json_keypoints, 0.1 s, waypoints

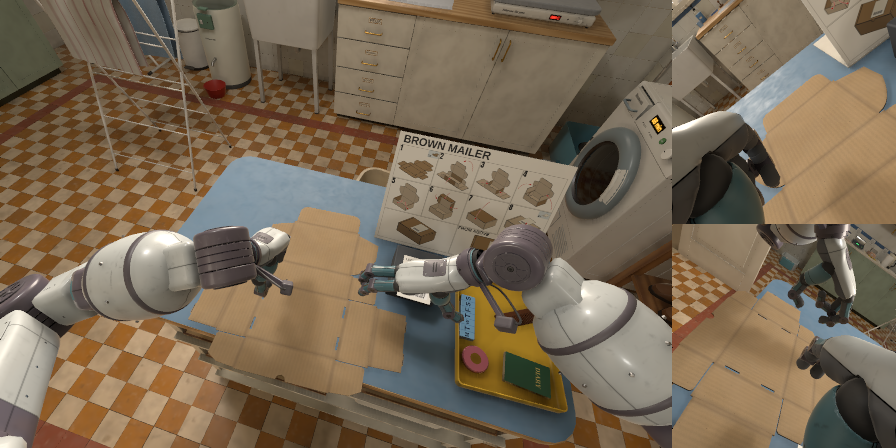R 580 -140 117, 0 0 -100, 4 100 0, 119, tips 21 -40 133, 30 156 135, 6 157 136. L 576 167 96, -5 8 -100, -100 -1 4, 29, tips 24 -24 135, 25 -91 135, 8 -54 93. Base. Camera 274 -41 730, 60 13 -79, 28 -96 5
{"right": {"points": [580.1, -139.3, 237.0, 577.0, -209.0, 117.2, 582.3, -70.1, 116.9], "thumb": [21.3, -39.9, 133.5], "index": [29.8, 155.8, 134.5], "middle": [5.6, 156.9, 135.7]}, "left": {"points": [581.5, 157.5, 215.7, 551.8, 166.9, 97.3, 600.4, 167.3, 95.2], "thumb": [24.1, -23.8, 134.8], "index": [24.6, -91.4, 134.6], "middle": [8.5, -54.3, 93.4]}, "base": [0.0, 0.0, 0.000]}

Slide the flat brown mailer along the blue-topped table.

{"right": {"points": [578.8, -138.6, 238.5, 576.7, -208.0, 118.5, 582.8, -69.1, 118.5], "thumb": [21.5, -40.2, 133.3], "index": [29.8, 156.7, 133.7], "middle": [5.6, 156.8, 135.8]}, "left": {"points": [582.0, 157.9, 215.8, 551.6, 167.2, 97.4, 601.5, 167.6, 95.2], "thumb": [23.9, -23.0, 136.0], "index": [24.6, -90.5, 134.6], "middle": [8.5, -54.3, 92.5]}, "base": [-1.9, 9.1, 0.001]}
